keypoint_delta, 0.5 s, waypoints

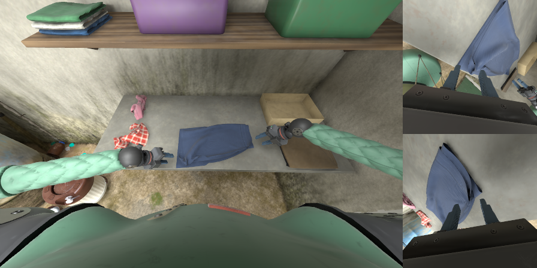R 341 652 409, -47 85 23, 75 52 -41, 46. L -176 662 298, 53 79 32, 69 -62 38, 43. Base. Head 0 55. Camera 1572, 0 82 57, 100 0 0

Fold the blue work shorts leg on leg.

R509548476471452513442467533 L524557436493440562532456565 B500500500 E501500
